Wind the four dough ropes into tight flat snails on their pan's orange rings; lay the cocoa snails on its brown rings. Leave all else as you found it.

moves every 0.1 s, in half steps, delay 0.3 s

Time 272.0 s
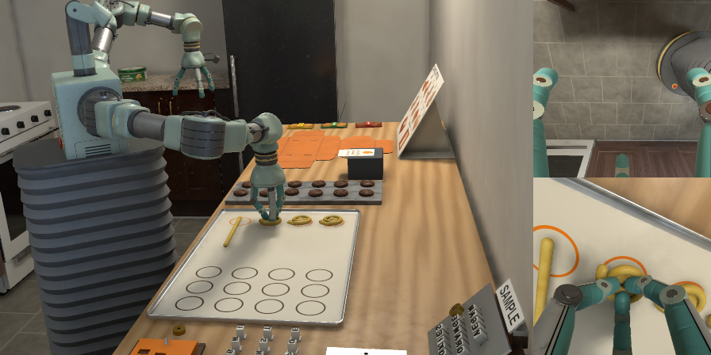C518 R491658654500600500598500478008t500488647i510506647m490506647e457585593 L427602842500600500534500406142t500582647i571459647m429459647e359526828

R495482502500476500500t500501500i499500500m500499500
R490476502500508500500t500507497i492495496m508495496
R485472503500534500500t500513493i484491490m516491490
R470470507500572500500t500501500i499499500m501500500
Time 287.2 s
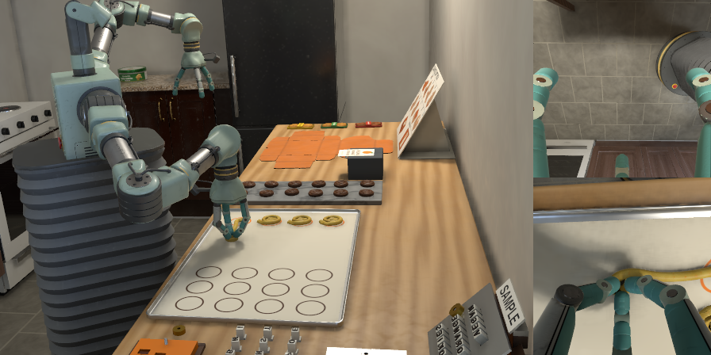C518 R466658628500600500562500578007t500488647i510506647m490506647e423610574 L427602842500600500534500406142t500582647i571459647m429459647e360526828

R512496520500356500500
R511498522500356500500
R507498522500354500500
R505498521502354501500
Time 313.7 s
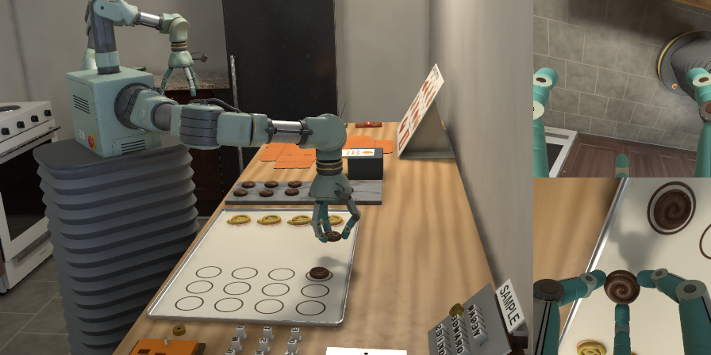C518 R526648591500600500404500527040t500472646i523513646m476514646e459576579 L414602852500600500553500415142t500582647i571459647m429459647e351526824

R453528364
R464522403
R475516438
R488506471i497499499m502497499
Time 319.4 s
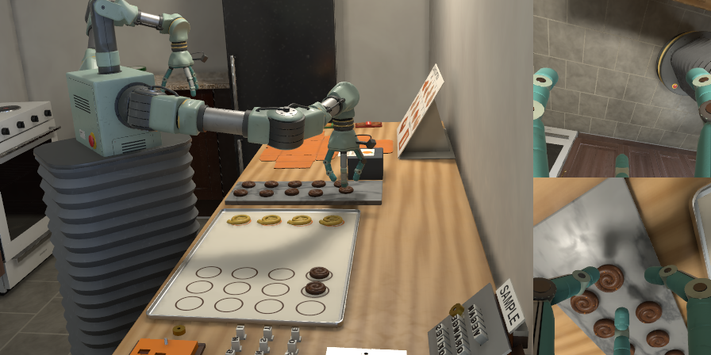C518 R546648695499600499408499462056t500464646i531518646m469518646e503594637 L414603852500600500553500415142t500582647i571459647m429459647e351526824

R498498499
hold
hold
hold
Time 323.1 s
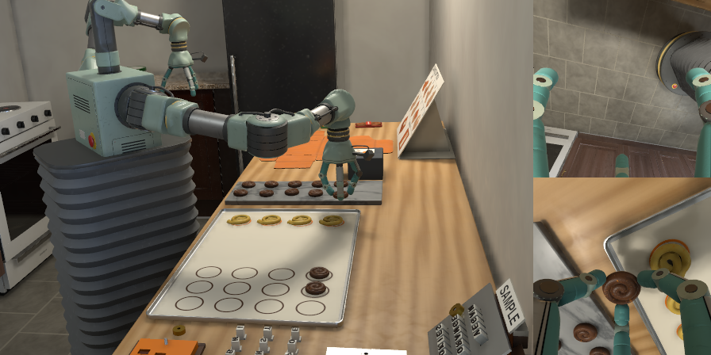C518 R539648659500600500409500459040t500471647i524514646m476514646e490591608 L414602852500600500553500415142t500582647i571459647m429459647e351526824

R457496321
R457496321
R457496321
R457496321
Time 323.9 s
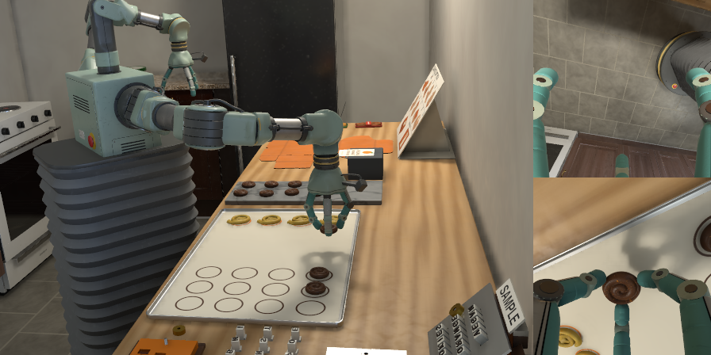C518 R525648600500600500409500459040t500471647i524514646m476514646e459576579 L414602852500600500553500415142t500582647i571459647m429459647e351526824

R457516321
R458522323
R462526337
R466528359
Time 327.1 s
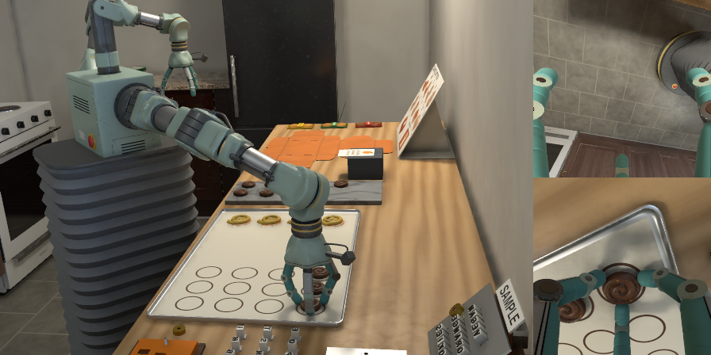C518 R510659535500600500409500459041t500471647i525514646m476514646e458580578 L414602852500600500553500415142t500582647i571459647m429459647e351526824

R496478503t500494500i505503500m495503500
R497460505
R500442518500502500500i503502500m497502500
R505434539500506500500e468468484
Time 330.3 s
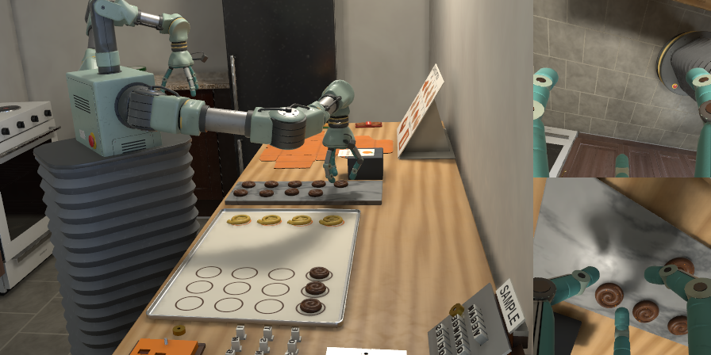C518 R544648705499600500403499523056t500463646i532518646m469518646e504596643 L414603852500600500553500415142t500582647i571459647m429459647e351526824

R499498502
hold
hold
hold
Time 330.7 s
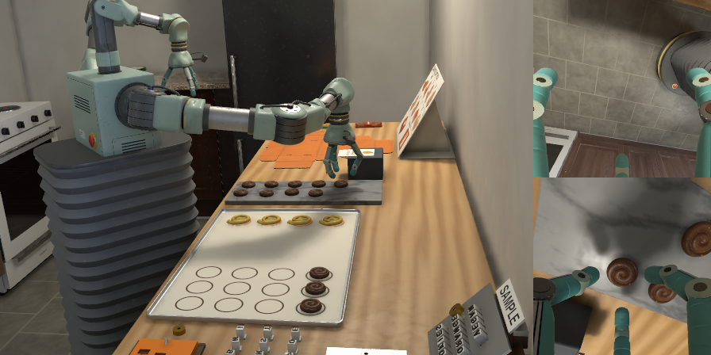C518 R545648713500600500404500528056t500463646i532518646m469518646e506596654 L414603852500600500553500415142t500582647i571459647m429459647e351526824

hold
hold
R498498495
hold
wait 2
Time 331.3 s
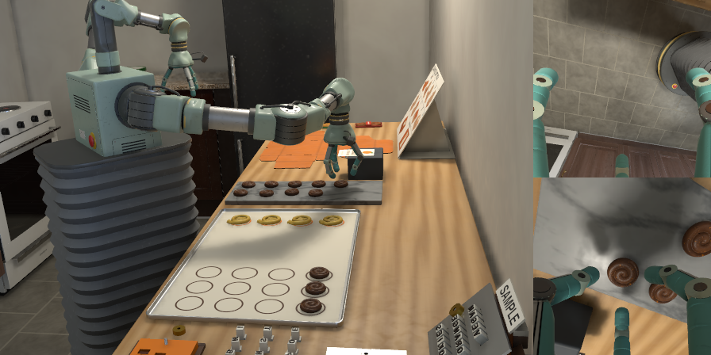C518 R545649713500600500404500528056t500463646i532518646m469518646e506596654 L414603852500600500553500415142t500582647i571459647m429459647e351526824

hold
R497508496
R497520496
R497532496
R497536496t500504500i497499500m503498500
R496532498t500502500
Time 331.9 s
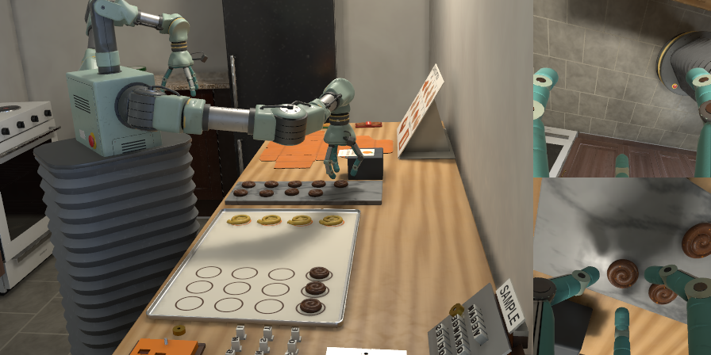C518 R545649712500600500404500528056t500463646i532518646m469518646e506596654 L414602852500600500553500415142t500582647i571459647m429459647e351526824

R496524498t500503499i495498499m504498499
R498514499t500504500i496498500m504498500
Ri496498500
Rt500503501i497498501m503499501
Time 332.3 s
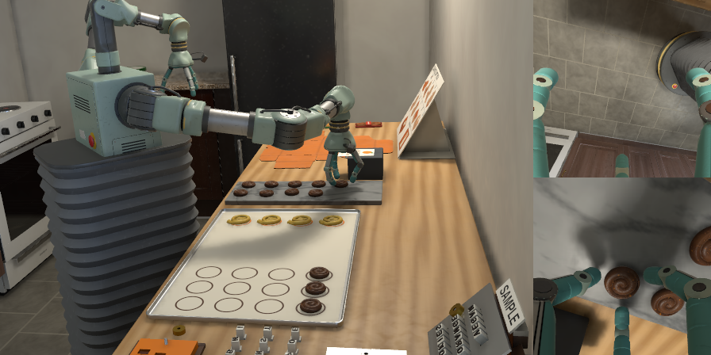C518 R545655712500600500404500528052t500466646i530517646m471517646e505599654 L414603852500600500553500415142t500582647i571459647m429459647e351526824

Rt500504501i497498501m503498501
Rt500505500i496498500m504498500
Rt500501500i499499500m501500500
Rt500503498i495497498m505497498
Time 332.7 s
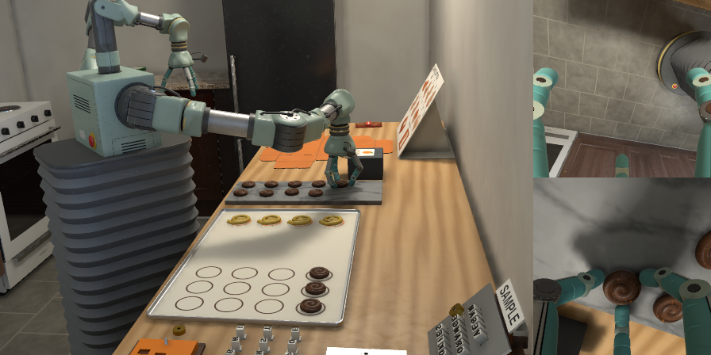C518 R545657712500600500404500528044t500469646i526515646m474515646e505601654 L414603852500600500553500415142t500582647i571459647m429459647e351526824

R498496499
R499484497
R498470495
R491456482m504498499
R483452462
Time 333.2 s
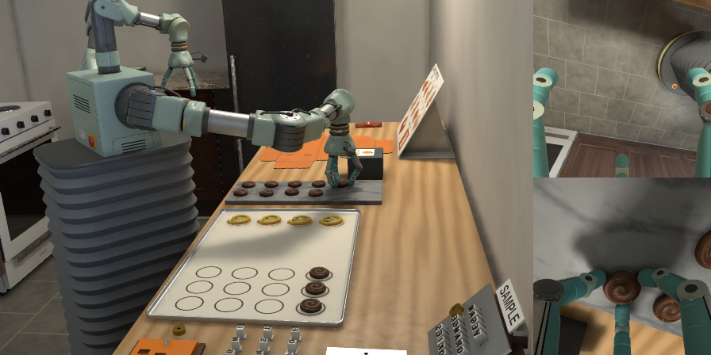C518 R545657712500600500404500528041t500471646i525514647m475514647e505601654 L414603852500600500553500415142t500582647i571459647m429459647e351526824

R472458427
R462470391
R451484358
R442492340
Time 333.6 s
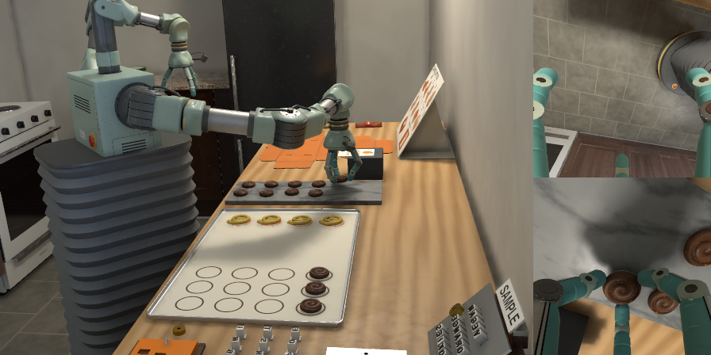C518 R544651710500600500404500528041t500471646i524514646m476514646e505598651 L414603852500600500553500415142t500582647i571459647m429459647e351526824

R439496334
R438498331
R440498332
R438496331
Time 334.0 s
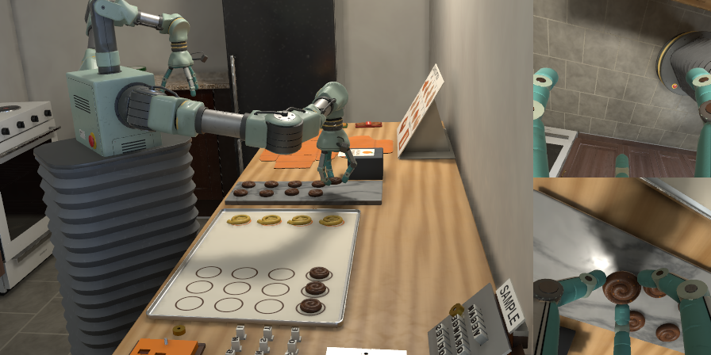C518 R538648690500600500404500528040t500471646i524514646m476514646e501596630 L414602852500600500553500415142t500582647i571459647m429459647e351526824

R439496334
R437496333
R439496334
R437496333
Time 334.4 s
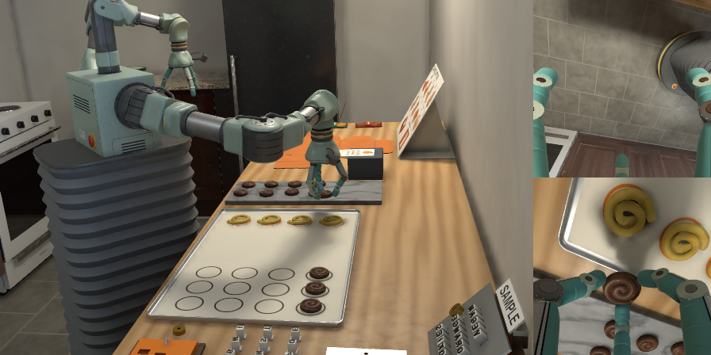C518 R528648663500600500404500528040t500471646i524514646m476514646e488592604 L414602852500600500553500415142t500582647i571459647m429459647e351526824

R439496334
R439498334
R439502334
R439506334e392438461
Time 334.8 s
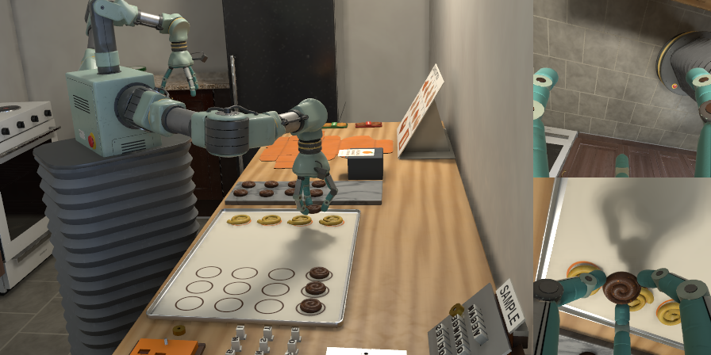C518 R518648635500600500404500528040t500471646i524514646m476514646e469581585 L414602852500600500553500415142t500582647i571459647m429459647e351526824

R438514331
R439522334
R443528347
R451528367
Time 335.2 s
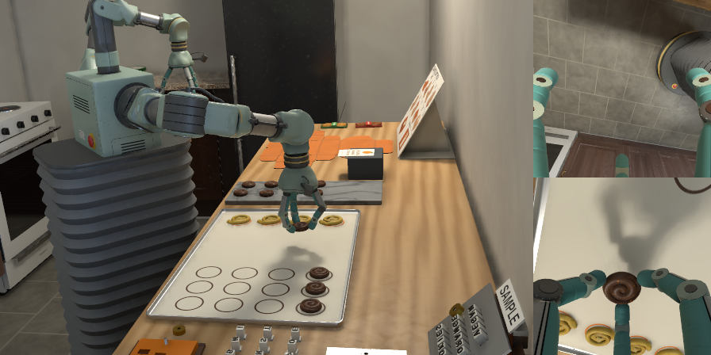C518 R508648608500600500404500528040t500471646i524514646m476514646e449567575 L414602852500600500553500415142t500582647i571459647m429459647e351526824

R465522406
R476516441
R488508471m503497499
hold
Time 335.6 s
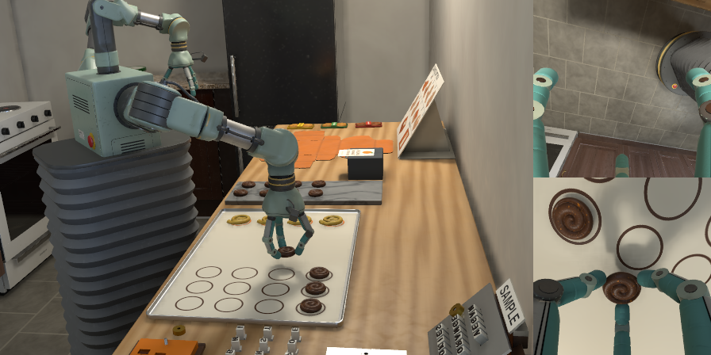C518 R499653582500600501404499528040t500471646i524514646m476514646e437562572 L414602852500600500553500415142t500582647i571459647m429459647e351526824

hold
R497498501
hold
hold
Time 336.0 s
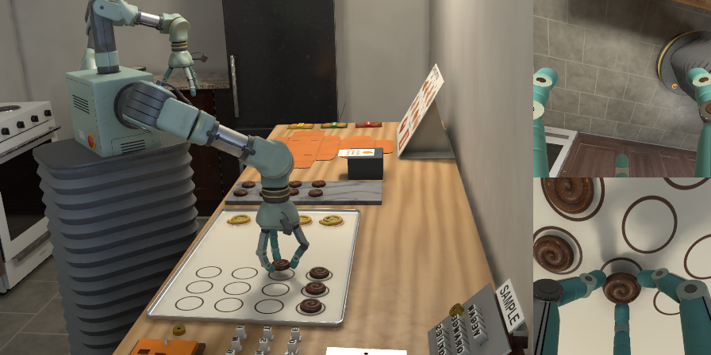C518 R496655574500600500404500528040t500471646i524514646m476513646e434562572 L414602852500600500553500415142t500582647i571459647m429459647e351526824

hold
hold
R498496504
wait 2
R497498501
hold
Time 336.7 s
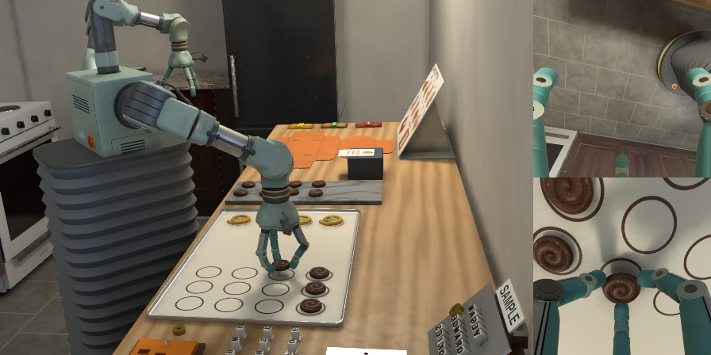C518 R496655574500600500404500528040t500471646i524514646m476513646e434562572 L414602852500600500553500415142t500582647i571459647m429459647e351526824

hold
R497508501e501512498
R497518501
R497522501
R500518500t500502500i497498499m504499499
hold
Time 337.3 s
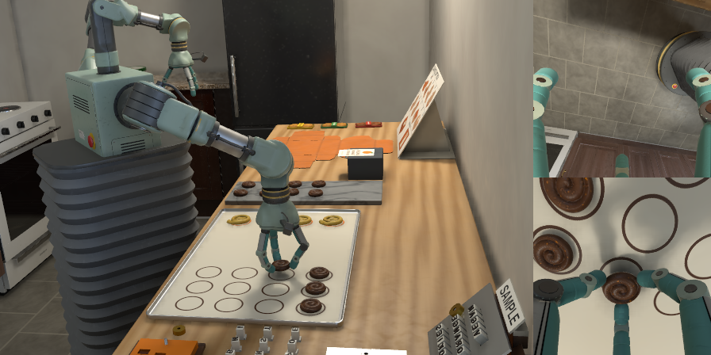C518 R496656575500600500404500528039t500471646i524514646m476513646e434563572 L414602852500600500553500415142t500582647i571459647m429459647e351526824

Ri498498499m503499499
Rt500501500i499500500m501499500
Rt500499500i500501500m499500500
Rt500498500i502501500m497501500
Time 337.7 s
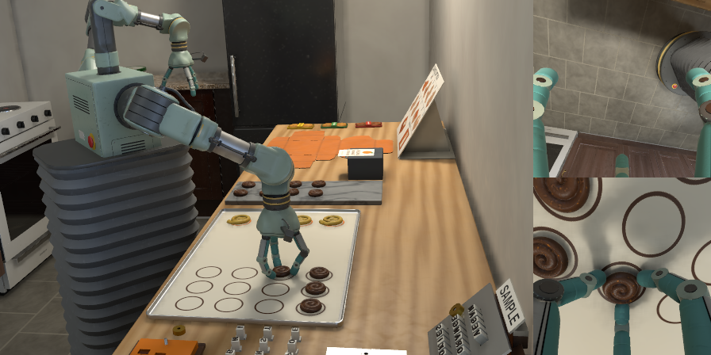C518 R496659575500600500404499528040t500471646i524513646m476514646e435565571 L414602852500600500553500415142t500582647i571459647m429459647e351526824

Ri502501500
hold
R497494501t500497500i504502500m496502500
R497478501t500495500i505503500m495503500
R498460504t500495500i505503500
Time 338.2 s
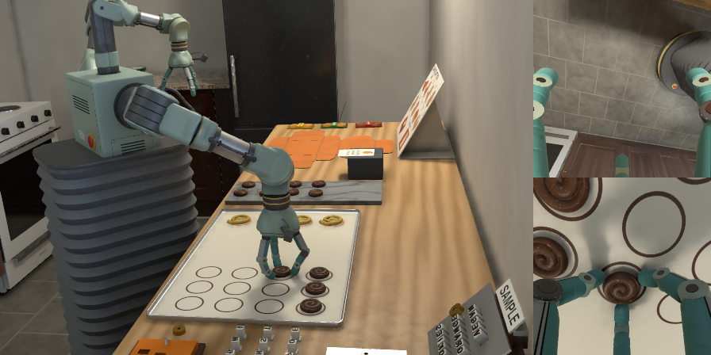C518 R496659575500600500404500528044t500469647i526515647m474514647e435565571 L414602852500600500553500415142t500582647i571459647m429459647e351526824

R501442516m497502500
R506436537
R515444575
R523460613e532500507
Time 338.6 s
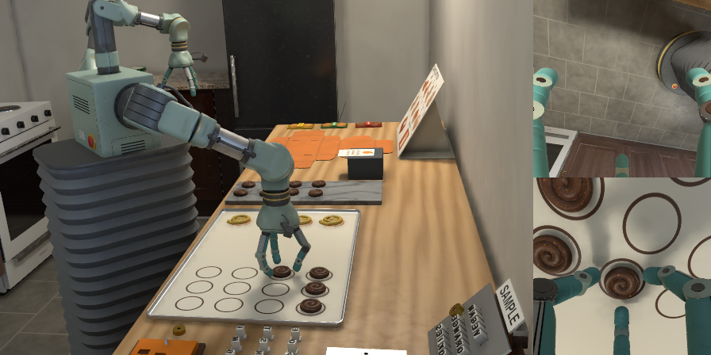C518 R496656575500600500404500528054t500465647i531517647m469517647e435564571 L414602852500600500553500415142t500582647i571459647m429459647e351526824

R533480647e554516509
R537490665e576534514
R539496675e593550520
R540496677
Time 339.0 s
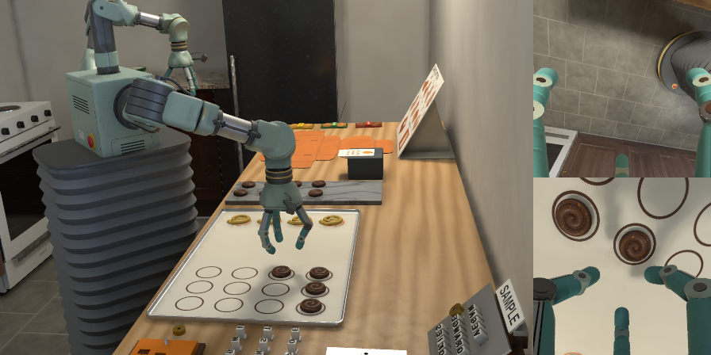C518 R499648588500600500404500528056t500464647i532518647m468518647e435560572 L414602852500600500553500415142t500582647i571459647m429459647e351526824

R538498677
R538498677
R538498677
R540498677
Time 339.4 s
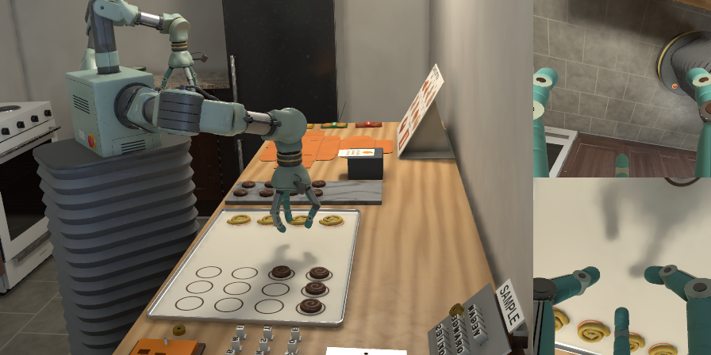C518 R506647616500600500404500528056t500464647i532518647m468518647e449567575 L414602852500600500553500415142t500582647i571459647m429459647e351526824

R540498677
R540500677
R538500677
R538502677
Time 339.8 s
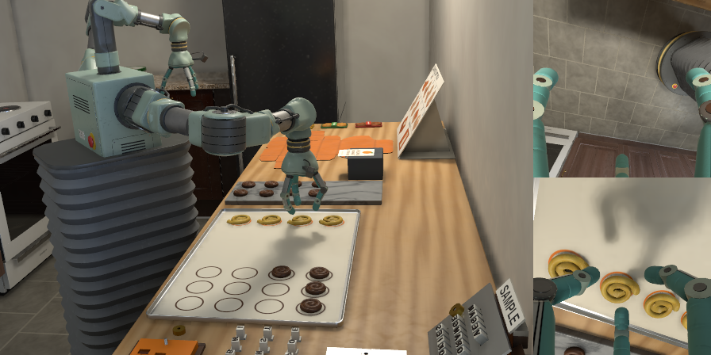C518 R513647645499600500404500528056t500464647i532518647m468518647e470582586 L414602852500600500553500415142t500582647i571459647m429459647e351526824

R535502668
R534502654
R524502620
R516500582
